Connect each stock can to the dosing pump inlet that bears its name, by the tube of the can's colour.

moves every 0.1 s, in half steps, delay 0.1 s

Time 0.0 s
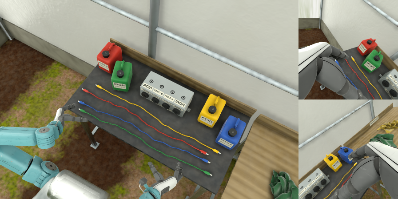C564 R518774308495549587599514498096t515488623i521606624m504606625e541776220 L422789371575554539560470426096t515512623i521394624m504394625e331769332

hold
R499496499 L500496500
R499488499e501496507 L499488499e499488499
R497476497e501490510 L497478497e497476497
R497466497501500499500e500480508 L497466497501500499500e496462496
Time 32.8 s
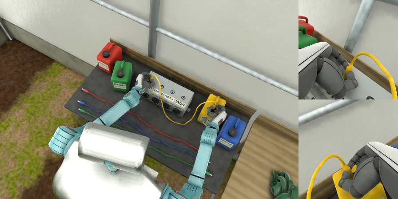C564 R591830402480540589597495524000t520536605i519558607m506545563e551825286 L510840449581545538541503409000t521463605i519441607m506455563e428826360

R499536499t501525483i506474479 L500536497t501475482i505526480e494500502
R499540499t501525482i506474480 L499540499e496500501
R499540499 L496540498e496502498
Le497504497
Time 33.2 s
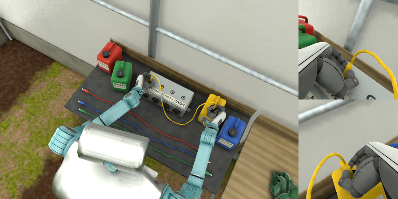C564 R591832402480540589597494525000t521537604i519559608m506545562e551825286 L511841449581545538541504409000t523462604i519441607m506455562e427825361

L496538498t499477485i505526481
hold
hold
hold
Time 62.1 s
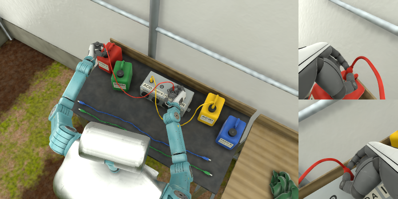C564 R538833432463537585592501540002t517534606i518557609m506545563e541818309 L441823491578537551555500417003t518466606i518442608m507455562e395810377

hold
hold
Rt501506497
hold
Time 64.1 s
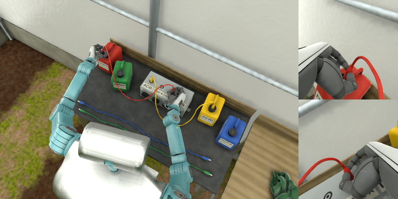C564 R538838432463535586592499540002t518534607i519557609m506545563e541818309 L441829491574544550555502417003t518466606i518442608m507455562e397810377

Rt501515492i502486491 Lt501486493i503514491m500500501
R501510501t503523485i505478483m500500501 L500512500t502478486i505521484m500500502
R501516501t504528480i506474478e501498501 L501516501500500503500t503473482i506525480m500500501
R503520500499500499500e505496503 L503522500t503473481i506525479
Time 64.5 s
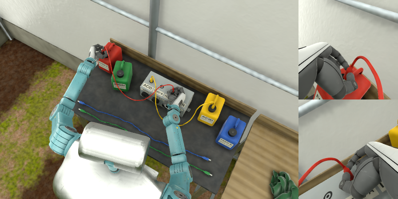C564 R538838432463534586592499540002t518534606i520556609m506545563e540818309 L441829491574544550555502417003t518466606i519442608m507455563e397810377

R503524500t504528480i506474477m500500499e504498502 L503526500498500504500t503472481i506526479
R503522500500500497500e501498501 L503528500m500500499
R503526497e501500501 L501528499497500503500
R503530497e501500501 L503532497
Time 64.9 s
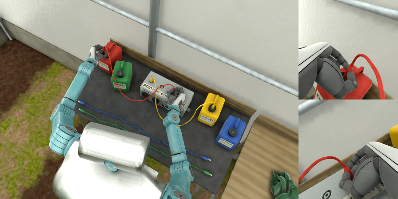C564 R538840432463534586591497541001t519535606i519557608m506545563e541817310 L441830491574545551555504417001t520465606i519442608m507455563e398810377

R504534499496502498500e501500501 L503536497494500502500
R506538498 L503540497
R506538498 L500544497
L501544499494500502500
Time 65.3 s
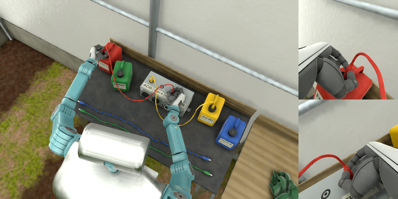C564 R538841432463534587591496541000t521536605i519557608m506545563e542816311 L442831491573545551555505417000t521464605i519442608m507455563e398810378

R504528499
hold
L500540497
hold
Rt501525484i506474480
R504524499t500513493i503486492 L500542497494500502500
R503516500t499500500i500499500 L500544497496500504500
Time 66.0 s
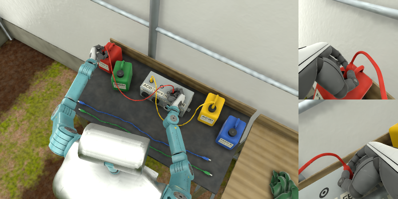C564 R538842432463534586591496540000t522536604i519557608m506545563e541817311 L442831491573545551555505416000t522463605i519442608m507455563e399810378

R501508501t500499500i500501500 L500546497
R501502501t499498500i500501500 L499546496496498504500
R500498503t499497500i500501499 L497546497
Rt499496501i500502499
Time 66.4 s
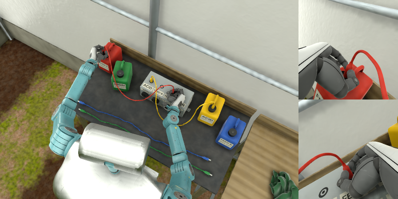C564 R538842432464535586592497540003t522534605i518559609m506545563e542817311 L442832491573545552555508417000t523463604i519442608m507455563e399811377

Rt497491501i499510499m500499505
Rt496490502i499509499m500498507 Lt499477485i506526480
Rt496495500i499506499m500498508
Rt498500500i500501500m500500506
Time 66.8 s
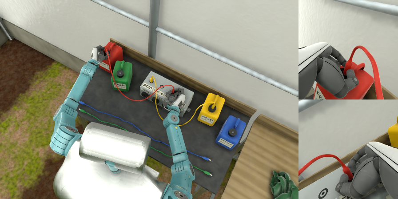C564 R538842432464535586592497540014t520526606i517567608m506544567e542817310 L443834492572546551555508417000t523462603i519442608m507455563e400811377

Rt499503500m500501505
R497502505
Lt499477484i506525480
Lt500476483i506522482
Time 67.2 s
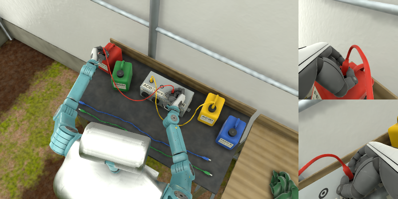C564 R538842432464535586592497540015t517526606i517568608m506544573e542817311 L443834492572547552555508417000t523459604i520449606m506455562e400811377

R497500503
L490528495t500475481i506523480
Lt500474479i506523478
Lt500476482i506521481
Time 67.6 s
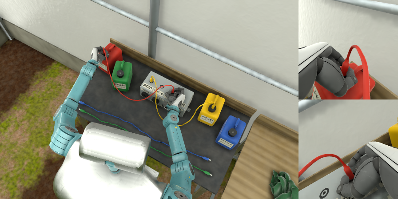C564 R538842432464535586592497540014t517526606i517568608m506544574e542817311 L443834491572547551555508417000t522458605i519450607m506455562e400811377

Lt499479485i504519484m500500501
Lt499481487i504517486m500501502
Lt499482488i504516487
Lm500501503
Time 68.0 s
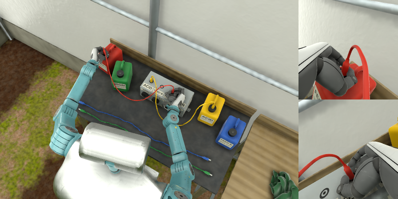C564 R538842432464535586592497540014t517526606i517568608m506544574e542817311 L443834491572547551555508417000t522458606i519450608m506455562e400811377

Lt499480485i504518484
L490526498i505518485
L494518500t498489492i503509491m500501503
L499510501t496504498i500495498m500501507
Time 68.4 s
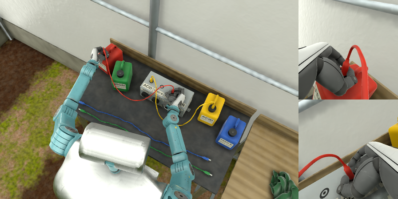C564 R538842432464535586592497540014t517526606i517568608m506544574e542817311 L443834491571547551555508417000t522458606i519450608m506456564e400811377

L500504503t495512502i498486500
L499498501t495513502m500500506
Lt496512502m500500505
Lt498506499m500500504
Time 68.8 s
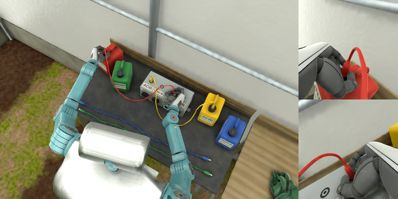C564 R537842433464535586592497540014t517526606i517568608m506544574e542817311 L443834491571548551555506417004t519467607i518439608m506457570e400812377

Lt500501499
Lm500499502
Lt501498500m500499502
hold
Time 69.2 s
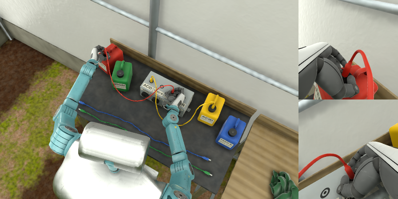C564 R537842433464535586592497540014t517526606i517568608m506544574e542817311 L443834491572547551555506417011t517472607i517436608m506457573e400811377

Lm500499502
L501500501501500499500m500499502
L499492501503500492500
L494484500507502483500
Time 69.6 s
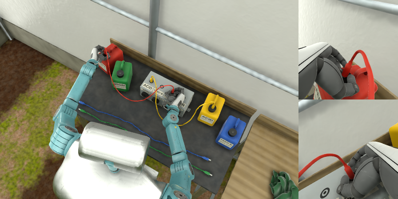C564 R537842433464535586592497540014t517526606i517568608m506544574e542817311 L443833491572547551555506417010t518471607i517436608m506456574e400811377

L492476497507502478500
L490476495508500476500m500500499
L490478498507500478500
L494484500505500482500
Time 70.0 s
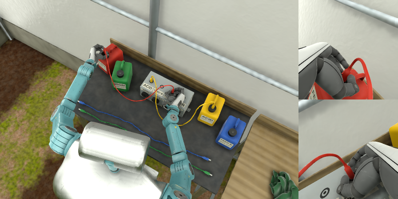C564 R537842433464535586592497540014t517526606i517568608m506544574e542817311 L442829491578534552555502417010t518471607i517436608m506456575e397811376

L497492500505500490500t500500499
L497498500
hold
hold
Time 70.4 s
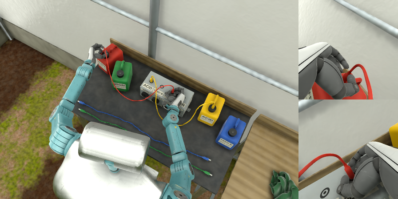C564 R537842433464535586592497540014t517526606i517568608m506544574e542817311 L441826491581526553555500417010t518471606i517436608m506456574e396811375

L500500494t500499501i500502500
L500500492t500495501i501505500
Lt500495500i501505500
Li501506500
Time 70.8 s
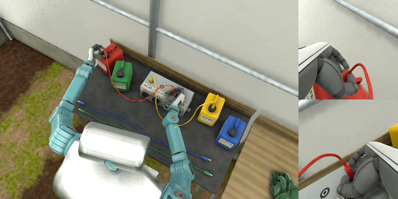C564 R537842433464535586592497540014t517526606i517568608m506544574e542817311 L441826490581526553555500417007t518469607i518438608m506456574e396812374

L501500499i501506500
Lt499503500i500505500
Lt500504500i501506499
Lt500501500i500501499
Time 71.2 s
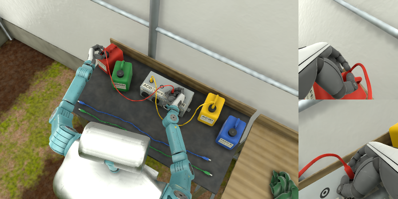C564 R537842433464535586592497540014t517526606i517568608m506544574e542817311 L441826490581526553555500417002t518467606i519445608m506456574e396812374

Lt501495498i501504497m500500498
Lt501490496i501507495m500500497
Lt501488495i502509494m500500497
Lt500492497i501507497m500500497
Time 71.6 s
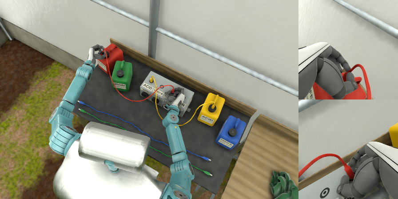C564 R537842433464535586592497540014t517526606i517568608m506544574e542817311 L441826490581526553555500417000t518465606i519447607m506456572e396812374

Lt501492496i502508496m500500497
Lt501490496i502509495m500500497
Lt501489495i502511494m500500497
Lt500492497i499507496m500500497
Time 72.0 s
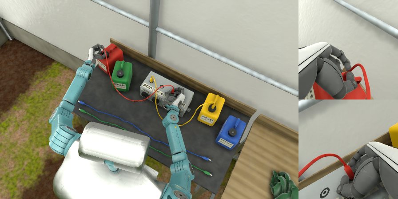C564 R537842433464535586592497540014t517526606i517568608m506544574e542817311 L441826489581526553555500417000t519465606i521448607m506456569e396812374

Lt500491496i501509495m500500497
Lt501489495i502510494m500500497
L499506501t502482489i503517488
L499510501499500501500t503474481i504523480
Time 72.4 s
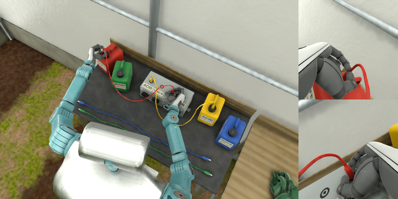C564 R537842433464535586592497540014t517526606i517568608m506544574e542817311 L441826489581526553555500417000t518464606i520448608m506456565e396812374

L499514501497500503500t504472479i505525478m500499499
L499520501496500504500m500499498
L499524501496500504500
L497528500496500504500
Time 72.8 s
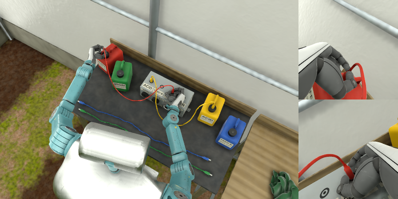C564 R538842432464535586592497540014t517526606i517568608m506544574e542817311 L441826490580527553555500417000t518463605i520448607m506455563e396812375

L497532500494500505500
L497536500
L497540497494500505500
L497544497
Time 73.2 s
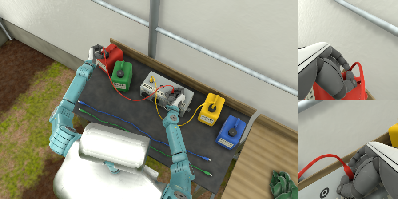C564 R538842432464535586592497540014t517526606i517568608m506544574e542817311 L441826490580528553555501417000t519463605i520448607m506455563e396811375

L496546496
hold
hold
hold
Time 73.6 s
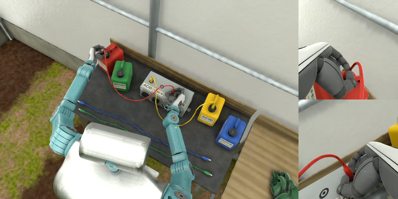C564 R538842432464535586592497540014t517526606i517568608m506544574e542817311 L442828491580529553555501417000t519463605i520448608m506455563e397811376

hold
hold
hold
hold
L495528497t502476483i505523480m500500501
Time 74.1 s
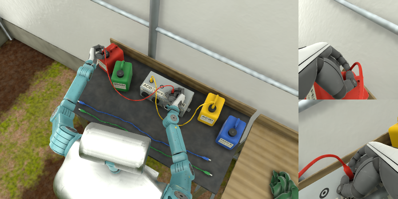C564 R538842432464535586592497540014t517526606i517568608m506544574e542817311 L442828491580529553555501417000t519463605i519448608m506455563e397811376

L499518499t500488494i502509491m500501505
L500508500t499504500i499491498m500499507
L499502499t499510502i498485500m500501509
L497500500t498512503i497484500m500501507e490494501
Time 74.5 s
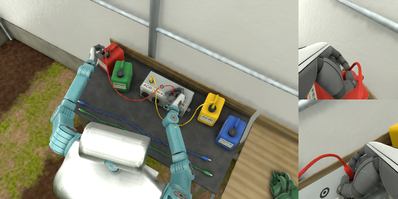C564 R538842433464535586592497540014t517526606i517568608m506544574e542817311 L442828491579531553555500417000t519464605i519444607m506455568e398812376

Lt498512503i498489501e491494502
Lt499504500i499497500
Li500501500m500500501
Lt500498499
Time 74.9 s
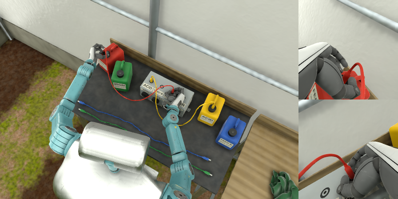C564 R537842433464535586592497540014t517526606i517568608m506544574e542817311 L442828491579531553555500417017t517475607i517431607m506457574e396811376

R502500496 L495498497
R502498487 L485498489
R503488476 L477488480
R502474466 L475474474
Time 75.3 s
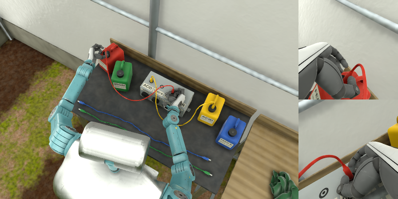C564 R538841431464536586592497540014t517526606i517568608m506544574e543818310 L440827489579531553555500417015t517474607i517432608m506457574e395811375

R499456463496498496500 L473456470500504506500
R494438463489496488500e555490478 L473442470498508518500
R488420460484492482500e564476491 L476430470498510528500
R486410457479490479500e565466501 L481424469498514534500
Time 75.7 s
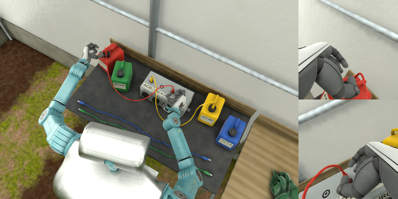C564 R537831423464542584591494542014t517527606i517568608m506544574e551818304 L434817483578538550552504415015t517474607i517432608m506457574e385809371

R495416449475488474500e565460501 L480430462497514535500
R511432437473488473500e568458493 L476442455495514537500
R530454428475488474500e568460480 L473462446496516538500
R543474427475490474500e567464470 L472480442498516537500
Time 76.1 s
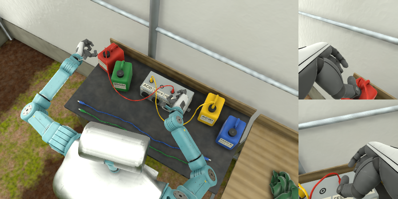C564 R537816411467561572585486550014t517527606i517568608m506544574e564811303 L429805475570558542542514410015t517474607i517432608m506457574e370794371

R549488429475490474500e563464465 L474498440497514535500
R553500434473490473500e557464462 L475512442497514535500
R555506438473490473500e552462462 L476520446496516538500
R552510441475488474500e546462462 L478526448496516538500
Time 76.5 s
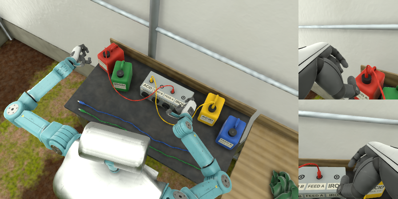C564 R548814395476579557578481559014t517527606i517568608m506544574e577804295 L423806462556576534527522406015t517474607i517432608m506457574e359781365

R550510442475488474500e543464461 L479530449497514535500
R550510442475490474500e538466461 L477532451497514535500
R549510441475490474500e533466462 L479532452496514538500
R549512441475490474500e531466462 L480536453496514538500
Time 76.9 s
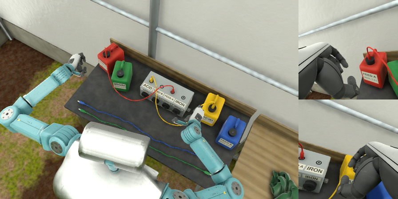C564 R559817382488591539569479569014t517527606i517568608m506544574e586796287 L417812451537589528510526404015t517474607i517432608m506457574e355780359

R549514441475490474500e528468462 L483540456498514537500
R550512442475490474500e523468463 L484542458497514535500
R547516442475490474500e519470461 L484544458495514537500
R546524440475490474500 L485548459496514538500
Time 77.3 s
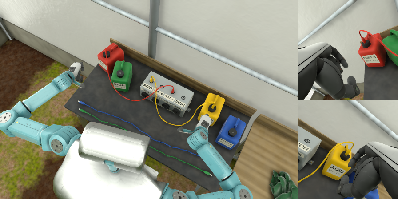C564 R569820368504598522560481578014t517527606i517568608m506544574e592789278 L413821442515596523494524403015t517474607i517432608m506457574e353780354

R545532442475490474500 L485554462496514538500
R540542443475490474500 L488558465497514535500
R534554445475490474500 L488560468497514535500
R529566448473490473500 L489564470498514537500
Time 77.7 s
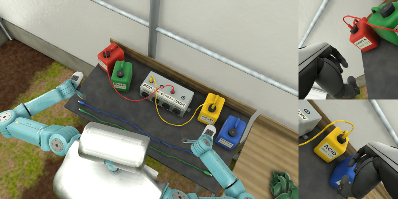C564 R579828355521598505551485585014t517527606i517568608m506544574e594785270 L409832434491597521478519404015t517474607i517432608m506457574e352779353

R521578454473490473500 L492570473496514538500
R514590461475490474500 L494576476495514537500
R506594468476490476500e485530508 L493576480497514535500e518520527
R501590475479490479500e484532515 L491574481498512531500e518558500
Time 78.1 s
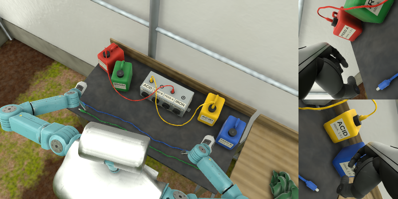C564 R584845345539591489542493590014t517527606i517568608m506544574e593789267 L406847428467592522464509407015t517474607i517432608m506457574e354776359

R498578480483492483500e484532515 L495568483497510527500
R497562484488494487500e484528512 L497556484497508521500
R498540491492498491500 L499538490499506514500
R499518496 L500520494
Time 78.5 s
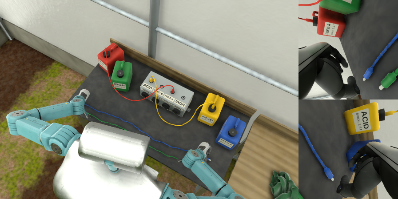C564 R584859341550584480537500593014t517527606i517568608m506544574e590795269 L404860425452585524457501410015t517474607i517432608m506457574e358788358

hold
hold
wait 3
R501500499
R503500497
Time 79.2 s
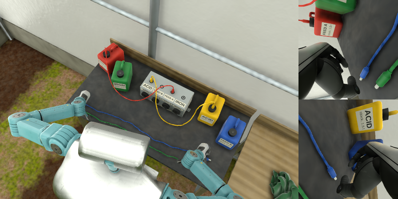C564 R584860341551584480537500593014t517527606i517568608m506544574e589796270 L404861425451584524456500410015t517474607i517432608m506457574e359790358

hold
hold
hold
R499508501 L499508499499500499500
R497518500500498503500 L497518497
